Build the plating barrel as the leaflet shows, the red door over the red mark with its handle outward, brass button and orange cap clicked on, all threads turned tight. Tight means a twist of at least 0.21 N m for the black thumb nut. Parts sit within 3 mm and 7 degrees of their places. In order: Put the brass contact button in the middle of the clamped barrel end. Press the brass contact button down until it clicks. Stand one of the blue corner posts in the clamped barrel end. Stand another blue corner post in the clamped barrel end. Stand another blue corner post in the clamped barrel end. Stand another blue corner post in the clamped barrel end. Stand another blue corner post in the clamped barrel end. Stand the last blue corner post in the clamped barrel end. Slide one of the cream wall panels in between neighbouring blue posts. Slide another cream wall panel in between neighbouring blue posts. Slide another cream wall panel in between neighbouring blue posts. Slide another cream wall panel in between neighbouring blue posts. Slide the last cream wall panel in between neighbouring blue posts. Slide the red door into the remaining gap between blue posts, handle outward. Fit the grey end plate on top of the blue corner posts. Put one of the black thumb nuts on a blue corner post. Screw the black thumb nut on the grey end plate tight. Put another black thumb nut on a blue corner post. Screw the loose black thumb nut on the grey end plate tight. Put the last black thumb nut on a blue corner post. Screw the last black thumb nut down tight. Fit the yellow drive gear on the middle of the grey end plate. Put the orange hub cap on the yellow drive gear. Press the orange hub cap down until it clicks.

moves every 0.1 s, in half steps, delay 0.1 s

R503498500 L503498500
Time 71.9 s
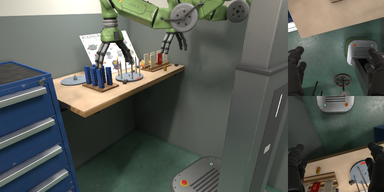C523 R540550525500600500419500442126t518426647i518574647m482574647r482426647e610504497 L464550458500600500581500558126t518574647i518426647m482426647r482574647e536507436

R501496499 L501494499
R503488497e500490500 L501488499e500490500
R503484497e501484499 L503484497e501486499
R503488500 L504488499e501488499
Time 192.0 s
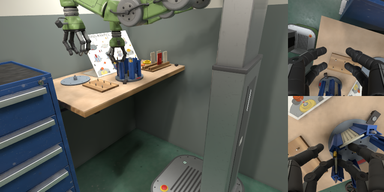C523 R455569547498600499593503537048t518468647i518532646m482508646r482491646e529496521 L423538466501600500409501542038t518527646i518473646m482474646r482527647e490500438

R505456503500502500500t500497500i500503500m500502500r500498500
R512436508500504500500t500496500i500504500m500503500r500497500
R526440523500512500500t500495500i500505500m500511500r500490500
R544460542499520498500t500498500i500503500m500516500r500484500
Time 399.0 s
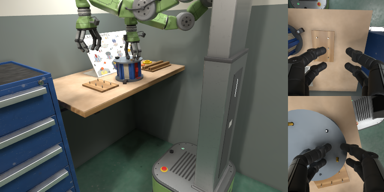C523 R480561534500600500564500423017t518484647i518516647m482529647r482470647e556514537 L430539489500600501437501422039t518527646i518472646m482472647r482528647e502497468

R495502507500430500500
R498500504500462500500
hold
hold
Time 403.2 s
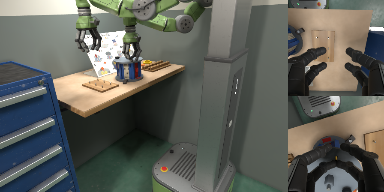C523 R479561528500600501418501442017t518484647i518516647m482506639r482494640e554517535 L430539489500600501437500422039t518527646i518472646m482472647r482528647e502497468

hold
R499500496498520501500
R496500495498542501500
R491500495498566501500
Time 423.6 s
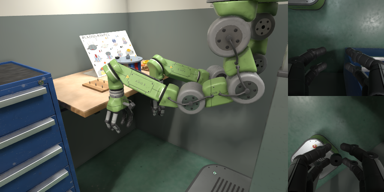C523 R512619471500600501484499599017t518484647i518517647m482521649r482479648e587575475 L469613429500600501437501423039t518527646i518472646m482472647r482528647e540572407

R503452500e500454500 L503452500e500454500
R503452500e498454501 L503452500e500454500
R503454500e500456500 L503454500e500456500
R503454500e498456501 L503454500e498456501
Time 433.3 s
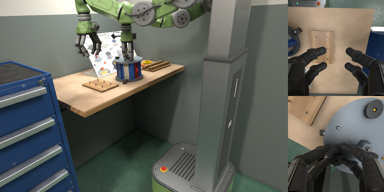C523 R473560532501600502518498598017t518484647i518517647m482521649r482480648e549510535 L430544488500600501437501422039t518527646i518472646m482472647r482528647e501502467

R513498516501624502500
R516500513501624502500
R519500511500624500500
R519500508500622500500
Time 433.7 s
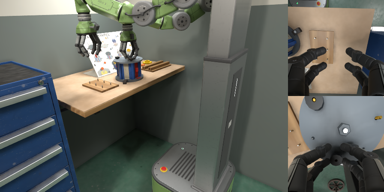C523 R475560535501600501588499548017t518484647i518517647m482520649r482479648e550513537 L430544488500600501437501422039t518527646i518472646m482472647r482528647e501502467

R519500505500622500500
R520500499500624500500
R520500497499624498500
R519500492499622498500
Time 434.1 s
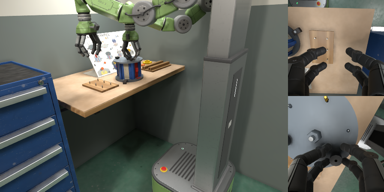C523 R479560535501600500593499463017t518484647i518517647m482519648r482479648e552517537 L430544488500600501437501422039t518527646i518472646m482472647r482528647e501502467

R517500489500624500500
R513498484500624500500
R509498482500622500500
R505500483499622498500
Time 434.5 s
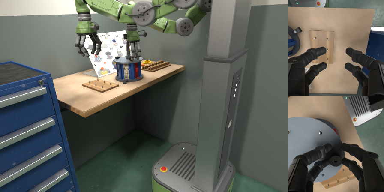C523 R481560532500600499530499405017t518484647i518517647m482519648r482479648e554521537 L430544488500600501437501422039t518527646i518472646m482472647r482528647e501502467

R502500483497624500500
R499498483500624500500
R496498485500624500500
R493500488500624500500
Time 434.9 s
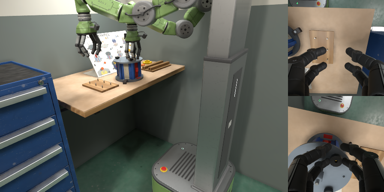C523 R481560529499600499446499416017t518484647i518517647m482520649r482480648e554524536 L430544488500600501437501422039t518527646i518472646m482472647r482528647e501502467

R490500490498624501500
R487498493498622501500
R488498497500622500500
R487498500500620500500
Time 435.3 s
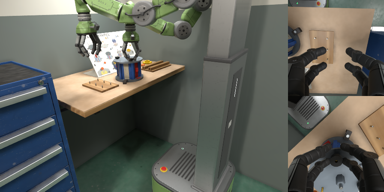C523 R478560527498600500401498488017t518484647i518517647m482520649r482480648e551525535 L430544488500600501437501422039t518527646i518472646m482472647r482528647e501502467

R490500503500600500500
R493498503498572501500
R500498503498540501500
hold
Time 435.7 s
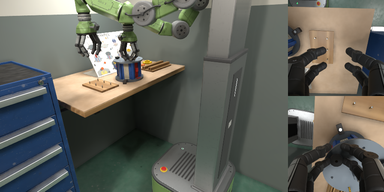C523 R475560527499600501413498549017t518484647i518517647m482521649r482481648e548524534 L430544488500600501437501422039t518527646i518472646m482472647r482528647e501502467

hold
hold
Rm500509500r500491500
Rr500492500
Rr500492499
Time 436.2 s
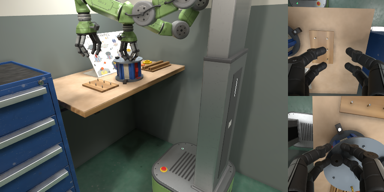C523 R475560527498600501414498552017t518484647i518517647m482524649r482478648e548524534 L430544488500600501437501422039t518527646i518472646m482472647r482528647e501502467

Rm500506499r500493499
Rm500502499r500496499
Rm500500498r500498499
hold
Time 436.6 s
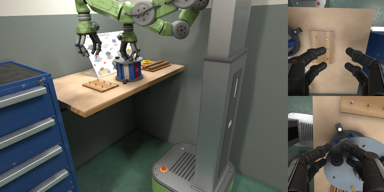C523 R475560527498600501414498552017t518484647i518517647m482530647r482470647e548524534 L430544488500600501437501422039t518527646i518472646m482472647r482528647e501502467

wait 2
R504496499500478500500
R507492497500450497500
R513492494500418497500
R517498496499396498500
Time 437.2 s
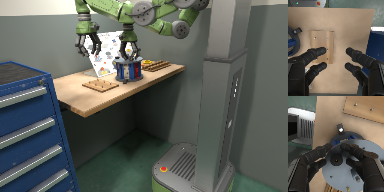C523 R476559527499600500407499537017t518484647i518517647m482529647r482471647e548524534 L430544488500600501437501422039t518527646i518472646m482472647r482528647e501502467

R521500501500384500500
R521498507500382500500
R519498508500382500500
R516498510500380500500
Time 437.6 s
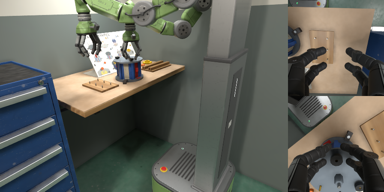C523 R479559527499600500408499460017t518484647i518517647m482529647r482471647e551524535 L430544488500600501437501422039t518527646i518472646m482472647r482528647e501502467

R514500514502380499500
R511500517502382499500
R507500518500382500500
R504498517501382502500
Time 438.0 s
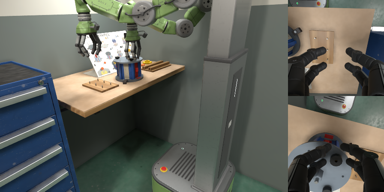C523 R481559530500600500469500405017t518484647i518517647m482529647r482471647e554522535 L430544488500600501437501422039t518527646i518472646m482472647r482528647e501502467

R501498517501380502500
R497498518500380500500
R493498516500382500500
R490500513500382500500
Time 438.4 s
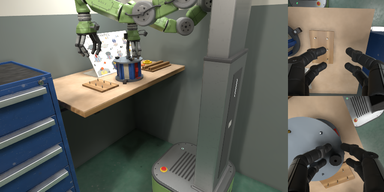C523 R481559533500600500551500414017t518484647i518517647m482529647r482471647e555520537 L430544488500600501437501422039t518527646i518472646m482472647r482528647e501502467

R486500508501382502500
R487498506501382502500
R486496501501380502500
R486498498500380500500
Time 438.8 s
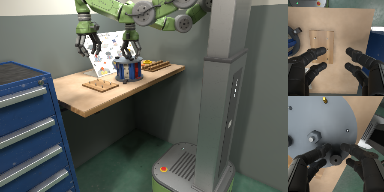C523 R478559535500600500598500482017t518484647i518517647m482529647r482471647e553516537 L430544489500600501437501422039t518527646i518472646m482472647r482528647e501502467

R486498496500382500500
R487498493500382500500
R488498489500382503500
R492500486498382501500
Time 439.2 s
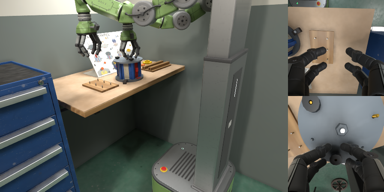C523 R474559535501600500578499562017t518484647i518517647m482529647r482471647e550512537 L430544488500600501437501422039t518527646i518472646m482472647r482528647e501502467

R497502484500382500500
R499502483501384502500
R502504486500404503500
R504504489498430501500
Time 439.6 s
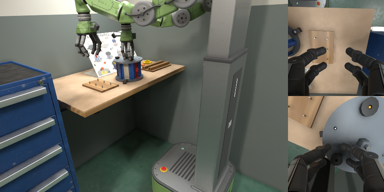C523 R473560531500600500506500600017t518484647i518517647m482529647r482471647e549509536 L430544488500600501437501422039t518527646i518472646m482472647r482528647e501502467

R503502495500462500500
hold
hold
hold
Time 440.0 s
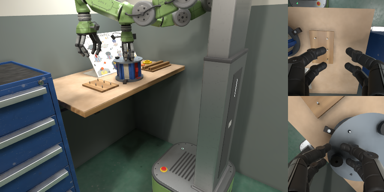C523 R473560530500600500473500596017t518484647i518517647m482529647r482471647e549508535 L430544488500600501437501422039t518527646i518472646m482472647r482528647e501502467

Rm500494502r500506502
hold
Rm500493501r500507501
Rm500490499r500509499
Rm500490499r500510499
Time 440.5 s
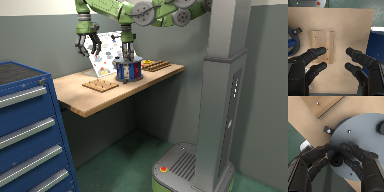C523 R473560530500600500473500596017t518484647i518517647m482524648r482476648e549508535 L430544488500600501437501422039t518527646i518472646m482472647r482528647e501502467

Rm500490499r500510499
Rm500490498r500509499
Rm500489498r500511498
hold
Rm500489497
hold
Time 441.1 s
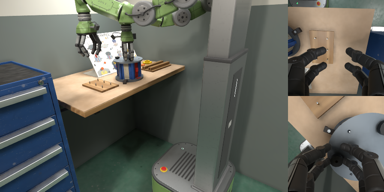C523 R473560530500600500474500596017t518484647i518517647m482520649r482481649e549508535 L430544488500600501437501422039t518527646i518472646m482472647r482528647e501502467

hold
R503500503500524500500
R502500509500552500500
R503500513498586501500
R507500518498610501500
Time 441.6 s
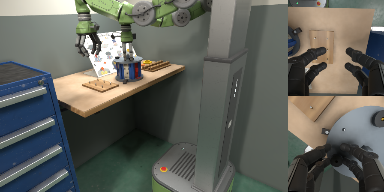C523 R473560531500600500498500600017t518484647i518517647m482520649r482481649e549508536 L430544488500600501437501422039t518527646i518472646m482472647r482528647e501502467

R511500517500622500500
R514500517500624500500
R517500512500622500500
R520500509500624500500
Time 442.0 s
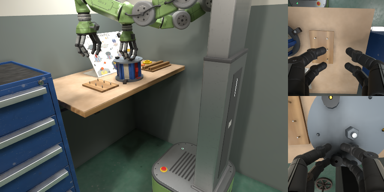C523 R474560534500600500574501567017t518484647i518517647m482520649r482481649e550512537 L429544488500600501437501422039t518527646i518472646m482472647r482528647e501502467

R522500505500624500500
R522500502500624500500
R522500498499624498500
R521500494499624498500
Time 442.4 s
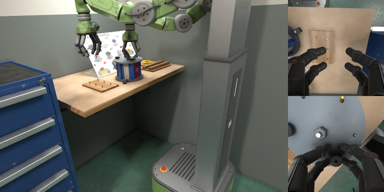C523 R478560535499600500599501484017t518484647i518517647m482519649r482480649e553516537 L430544489500600501437501422039t518527646i518472646m482472647r482528647e501502467

R520500489499622498500
R517500486500622500500
R513500484500624500500
R509500482499624498500
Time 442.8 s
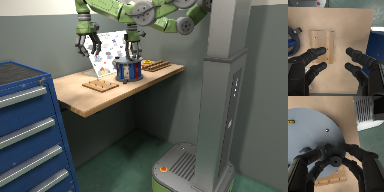C523 R481560533499600500551501414017t518484647i518517647m482519649r482480649e555519537 L430544489500600501437501422039t518527646i518472646m482472647r482528647e501502467

R506500482499624498500
R503500482499624498500
R498502481500624500500
R495500484500624500500
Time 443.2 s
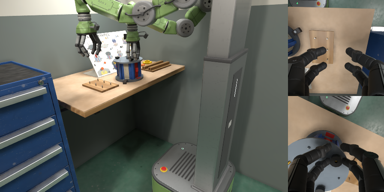C523 R481560530500600500465500406017t518484647i518517647m482519649r482480649e555522536 L430544488500600501437501422039t518527646i518472646m482472647r482528647e501502467

R492500486498624501500
R488500489497624500500
R487500493497624500500
R485500497498624501500
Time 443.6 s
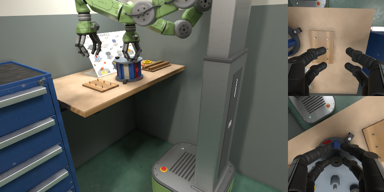C523 R479560527500600500405500468017t518484647i518517647m482520649r482481649e551524534 L430544489500600501437500422039t518527646i518472646m482472647r482528647e501502467

R486500501500624500500
R485500504500618500500
R489500506500598500500
R494500505498574501500
